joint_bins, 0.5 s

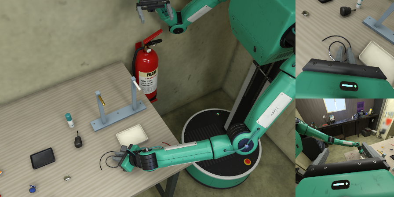R joints 27 23 4 122 -79 87 -32, 489 -153 1331, 10 98 -19, 99 -10 4, 110. L joints 38 16 -36 49 -104 38 -57, 786 153 865, 54 -57 -61, -72 -69 0, 15. Torso joints 828. Camera 848 698 2002, -22 -57 -80, -94 34 1

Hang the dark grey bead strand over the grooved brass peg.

128 128 128 128 128 128 128 255 128 128 128 129 128 128 129 0 128
